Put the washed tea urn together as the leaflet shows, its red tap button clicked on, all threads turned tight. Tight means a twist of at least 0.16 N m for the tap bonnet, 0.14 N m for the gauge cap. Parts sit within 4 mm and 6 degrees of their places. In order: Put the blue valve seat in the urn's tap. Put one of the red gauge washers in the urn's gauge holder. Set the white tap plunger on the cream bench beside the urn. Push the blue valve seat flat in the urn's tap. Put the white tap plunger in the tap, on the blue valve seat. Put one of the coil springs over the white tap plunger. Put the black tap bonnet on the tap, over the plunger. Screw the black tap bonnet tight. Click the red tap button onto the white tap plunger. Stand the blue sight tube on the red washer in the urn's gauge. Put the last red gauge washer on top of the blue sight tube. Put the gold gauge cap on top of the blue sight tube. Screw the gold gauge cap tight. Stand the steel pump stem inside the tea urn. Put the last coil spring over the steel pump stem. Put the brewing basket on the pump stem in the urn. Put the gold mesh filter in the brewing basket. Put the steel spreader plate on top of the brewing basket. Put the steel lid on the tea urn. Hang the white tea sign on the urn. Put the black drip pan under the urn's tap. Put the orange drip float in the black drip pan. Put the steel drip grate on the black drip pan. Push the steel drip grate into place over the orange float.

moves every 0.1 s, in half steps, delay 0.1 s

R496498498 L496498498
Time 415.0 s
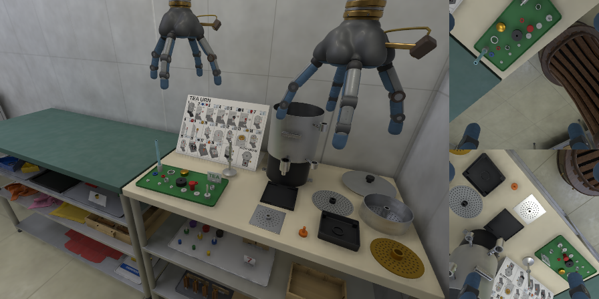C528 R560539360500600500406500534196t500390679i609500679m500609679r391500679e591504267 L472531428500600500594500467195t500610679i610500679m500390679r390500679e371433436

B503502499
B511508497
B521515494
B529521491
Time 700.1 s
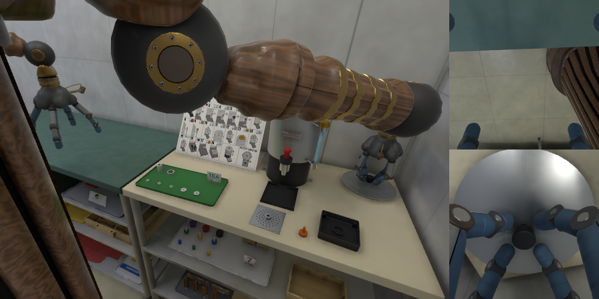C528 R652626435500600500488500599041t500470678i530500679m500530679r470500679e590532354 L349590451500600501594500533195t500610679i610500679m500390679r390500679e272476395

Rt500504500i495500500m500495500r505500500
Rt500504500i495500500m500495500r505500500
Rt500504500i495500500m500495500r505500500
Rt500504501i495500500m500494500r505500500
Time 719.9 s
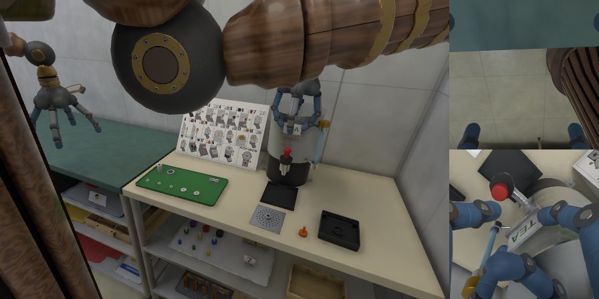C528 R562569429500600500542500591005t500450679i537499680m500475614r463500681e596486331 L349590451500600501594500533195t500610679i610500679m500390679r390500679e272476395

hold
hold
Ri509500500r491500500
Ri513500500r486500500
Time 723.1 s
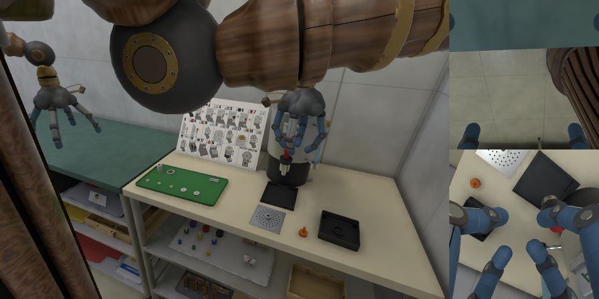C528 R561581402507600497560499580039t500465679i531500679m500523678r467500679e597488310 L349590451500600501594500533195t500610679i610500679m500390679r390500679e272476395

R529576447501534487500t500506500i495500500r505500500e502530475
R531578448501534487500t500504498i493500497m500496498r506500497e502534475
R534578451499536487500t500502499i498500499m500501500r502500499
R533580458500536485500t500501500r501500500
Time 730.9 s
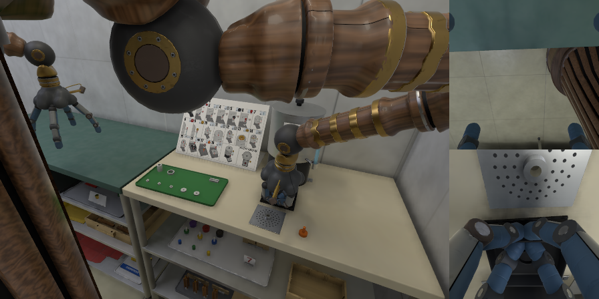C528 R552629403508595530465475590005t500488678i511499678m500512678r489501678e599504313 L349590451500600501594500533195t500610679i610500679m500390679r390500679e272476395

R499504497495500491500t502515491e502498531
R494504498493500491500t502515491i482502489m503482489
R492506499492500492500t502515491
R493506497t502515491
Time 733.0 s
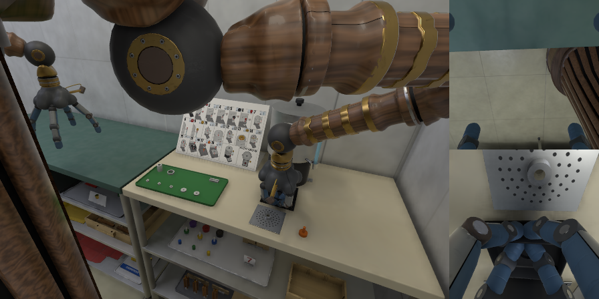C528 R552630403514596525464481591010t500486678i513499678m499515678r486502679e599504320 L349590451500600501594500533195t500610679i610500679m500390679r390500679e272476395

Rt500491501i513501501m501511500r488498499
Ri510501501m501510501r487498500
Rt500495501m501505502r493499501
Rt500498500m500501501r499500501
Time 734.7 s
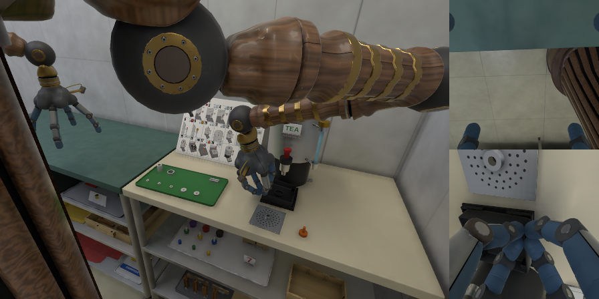C528 R537624413534594498467514593006t500487679i512500678m500512678r488500678e591518357 L349590451500600501594500533195t500610679i610500679m500390679r390500679e272476395

R492510564471502492500t500504498i497500498m500496498r503500498
R497520542480502496500t500503499i498501499m500498499
R501526518491500496500
R503532503
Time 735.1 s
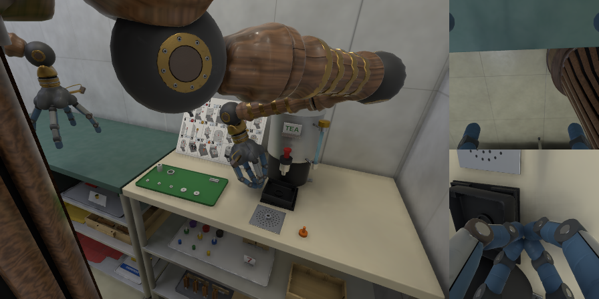C528 R536628423539590482469531590004t500488679i512500678m500512678r488500678e582522374 L349591451500600501594500533195t500610679i610500679m500390679r390500679e272476395

R502522496r503500499
hold
R501500498
hold
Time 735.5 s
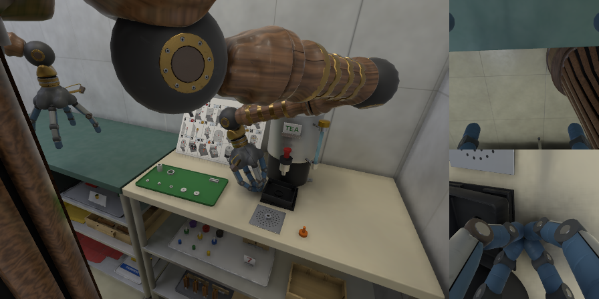C528 R536631423539590483469531590005t500488678i512500678m500512678r488500678e582524375 L349590451500600501594500533195t500610679i610500679m500390679r390500679e272476395

R501500498
hold
hold
R502500496
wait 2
R503498497
R507496494
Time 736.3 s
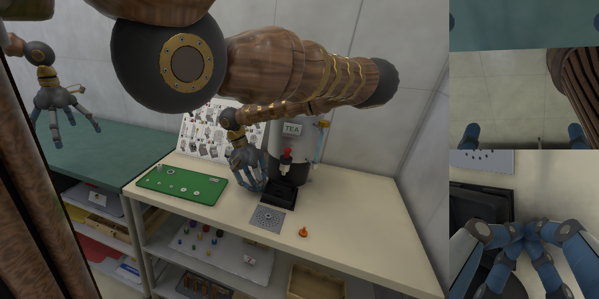C528 R536631423539590483469530590005t500488678i512500678m500512678r488500678e582524374 L349590451500600501594500533195t500610679i610500679m500390679r390500679e272476395

R509496495
R509498495
R506498496
R506498496
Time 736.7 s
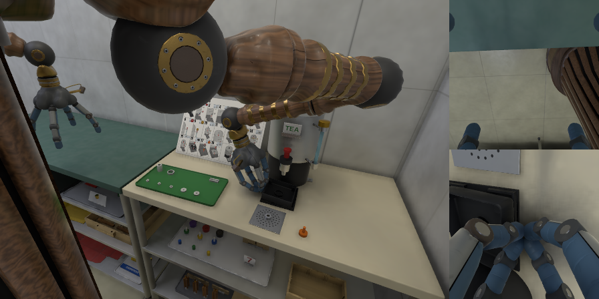C528 R538631422539590483469530590005t500488678i512500678m500512678r488500678e583523373 L349590451500600501594500533195t500610679i610500679m500390679r390500679e272476395

R509496495t500510494i487500492m500486491r514500491
Rt500518489i475500484m500474483r525500483e503492499
R504498495t500516490i478500486m500477485r522500485
Rt500518488i475500482m500474481r525500482
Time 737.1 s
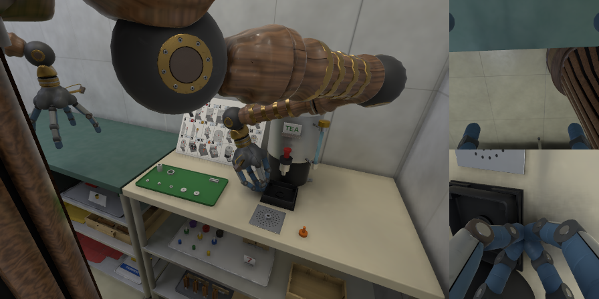C528 R539630422539591483469530590000t500490677i510500677m500510677r490500677e584522372 L349590451500600501594500533195t500610679i610500679m500390679r390500679e272476395

Rt500520487i473500480m500472479r528500480
Rt500522485i470500477m500469476r530500477
R501498498t500521485i471500478m500470477r530500478
R496486500t500521486m500470478r529500479
R490474502t500520486i472500479m500471478
R488472503t500515490i479499485m501478484r521500485
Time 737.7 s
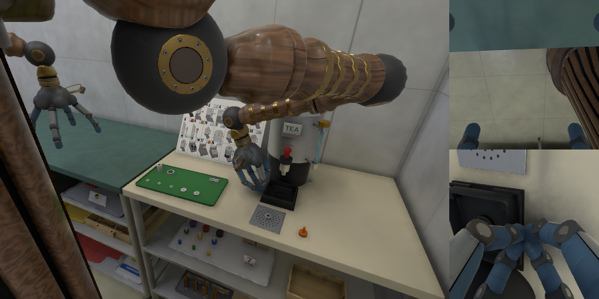C528 R538628422539590483469531590000t500490677i509500676m500509677r490500676e584521373 L349590451500600501594500533195t500610679i610500679m500390679r390500679e272476395

R488474503t500509494i487499491m501487491r513499491
R493484501t500503498i496499497m502495497r504499497
Rt500499500i502498500m501501500r499499500
Rr499499500
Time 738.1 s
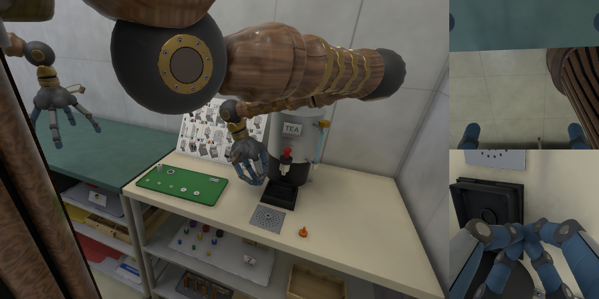C528 R536624423539590483469530590003t500488678i512499677m500511677r489499677e583519374 L349590451500600501594500533195t500610679i610500679m500390679r390500679e272476395

Rt500500499
R501496498
R494480499502502501500t500498499i502499500m501503500r498499500
R487466499503504499500t500492500i509499501m501509501r491499501e496482509
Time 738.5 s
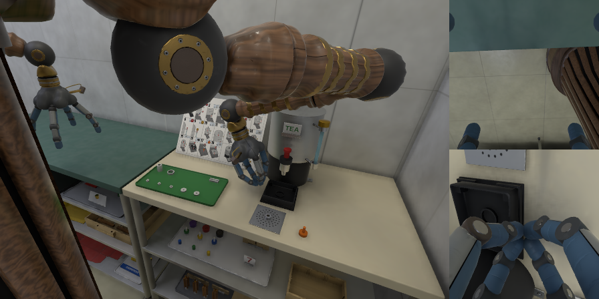C528 R536622423539591483469530590007t500486678i513498677m501512677r487499677e583519374 L349590451500600501594500533195t500610679i610500679m500390679r390500679e272476395

R490468489504508495500t500489501i513499502m501513502r487499502
R498478473508516491500i511500502m500512502r489500502
R513494449518530484500i506501501m500507501
R522504429524540480500r498501500
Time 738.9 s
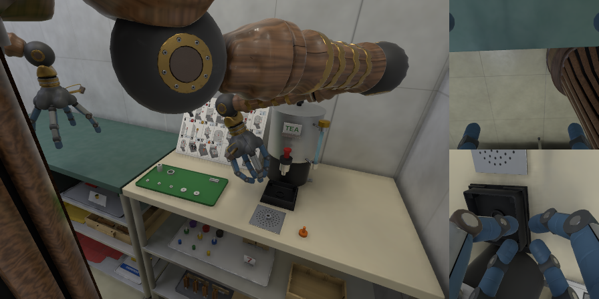C528 R535618418544589485484524596030t500475679i525498679m501524679r475498679e584517372 L349591451500600501594500533195t500610679i610500679m500390679r390500679e272476395

R530506419527544477500m499500500
R537504420529548478500i500501500m499500500e520494463
R540502417533548479500r500501500e517478466
R544502419533548479500e524492449
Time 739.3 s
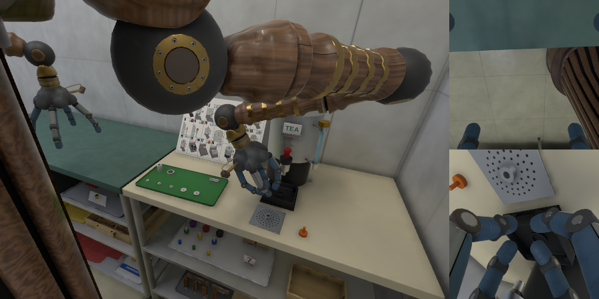C528 R544618400553584488521501598030t500475679i525499679m500525679r475499679e589517362 L349590451500600501594500533195t500610679i610500679m500390679r390500679e272476395

R544502419535548480500t500501500i499501500m500499500r501501500e523516436
R544502419535548480500e520506443
R542502418537546481500e518494449
R540502422536542483500e515504441
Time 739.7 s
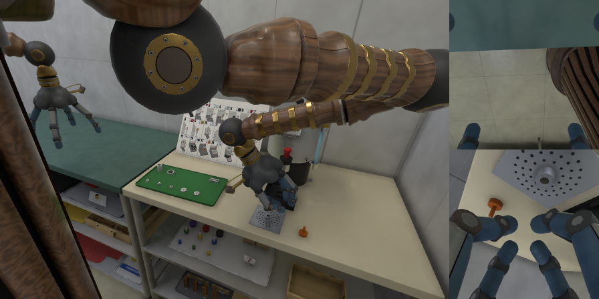C528 R553619382562578490552470580029t500476679i524500679m500524679r476500679e594518349 L349590451500600501594500533195t500610679i610500679m500390679r390500679e272476395

R531502437528534486500e514514443
R523500456520524489500
R512500477511512494500
R504500491
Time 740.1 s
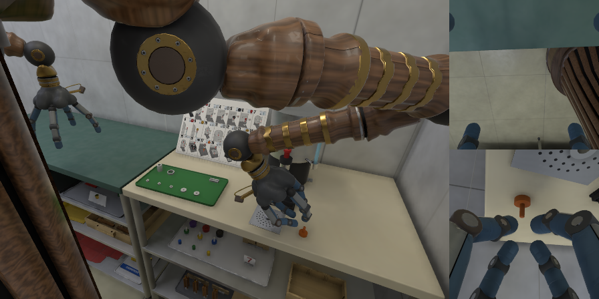C528 R559619372566575491562453562029t500476679i524500679m500524679r476500679e596520338 L349590451500600501594500533195t500610679i610500679m500390679r390500679e272476395

hold
hold
R517518496
R533534495
